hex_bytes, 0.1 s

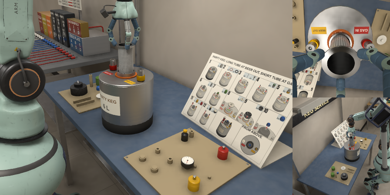R -78 227 941, -2 100 1, -26 -1 97, 65, tips 0 -41 146, 35 20 147, -36 19 147. Base. Camera 556, 0 43 90, 100 -1 0

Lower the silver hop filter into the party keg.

7FD8008A7800800800A61800800800800800800800800800800800800
